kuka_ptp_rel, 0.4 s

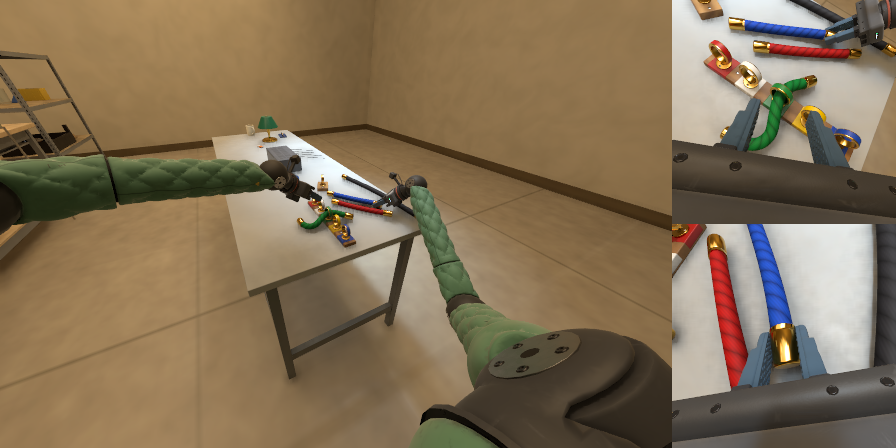R joints 25 38 17 84 62 -80 141, 852 -696 23, 70 32 -64, 42 -91 0, 27. L joints 101 6 -106 85 -92 27 18, 832 -355 161, 30 -71 -63, -93 -38 -1, 52. Torso joints 544. Camera 140 -52 542, 72 -42 -56, -50 -86 0

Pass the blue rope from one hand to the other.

R: PTP_REL {A1 4.78, A2 1.19, A3 -0.05, A4 -0.33, A5 3.57, A6 -3.80, A7 -0.60}
R: GRIP(0.2)
L: PTP_REL {A1 -4.27, A2 1.19, A3 9.45, A4 -2.42, A5 12.49, A6 4.23, A7 -23.90}
